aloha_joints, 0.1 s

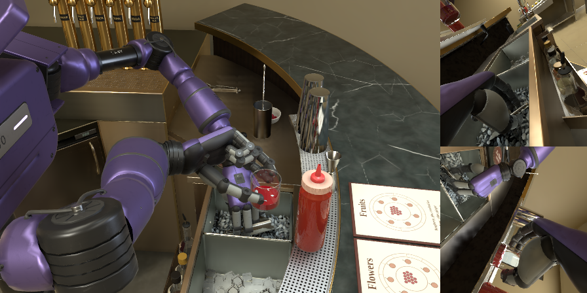R joints 107 4 -109 114 -161 76 -148, 750 149 1170, 91 -22 -36, 24 97 0, 74, tips 27 29 218, 42 129 220, 11 129 219, -18 75 98, -39 73 89. L joints 74 64 -106 101 116 -24 -55, 657 367 752, 5 -12 -99, -43 89 -13, 29, tips 26 -54 218, 42 -110 220, 11 -110 219, -17 -71 115, -37 -68 104. Torso joints 518. Camera 790 -718 1926, -14 80 -59, 99 15 -3
[1.297, 1.113, -1.853, 1.754, 2.032, -0.411, -0.968, 0.18, 0.026, -0.054, 0.218, 0.042, -0.110, 0.220, 0.011, -0.110, 0.219, -0.017, -0.071, 0.115, -0.037, -0.068, 0.104, 1.864, 0.075, -1.899, 1.984, -2.805, 1.319, -2.587, 0.44, 0.027, 0.029, 0.218, 0.042, 0.129, 0.220, 0.011, 0.129, 0.219, -0.018, 0.075, 0.098, -0.039, 0.073, 0.089, 0.518]

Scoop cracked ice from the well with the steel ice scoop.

[1.296, 1.113, -1.853, 1.754, 2.033, -0.411, -0.969, 0.13, 0.026, -0.059, 0.218, 0.042, -0.103, 0.220, 0.011, -0.105, 0.219, -0.017, -0.071, 0.115, -0.037, -0.068, 0.105, 1.865, 0.075, -1.898, 1.985, -2.804, 1.320, -2.588, 0.35, 0.028, 0.060, 0.212, 0.040, 0.114, 0.216, 0.010, 0.114, 0.215, -0.018, 0.075, 0.098, -0.038, 0.072, 0.090, 0.518]
